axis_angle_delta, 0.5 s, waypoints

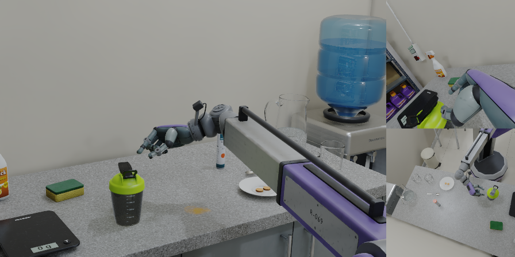R 657 -564 171, 45 76 -47, 86 -51 0, 13, tips 15 25 122, 15 70 123, 6 36 87, -9 32 78, -19 33 70. Camera 210 846 695, 21 -93 -29, -97 -23 3

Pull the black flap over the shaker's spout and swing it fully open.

position: 1.4 1.9 -2.3; rotation: 0.88 -0.48 0.00 10.8; gripper: 1.3; thumb: 0.0 0.0 0.0; index: 0.0 0.0 0.0; middle: 0.0 0.0 0.0; ring: 0.0 0.0 0.0; little: 0.0 0.0 0.1
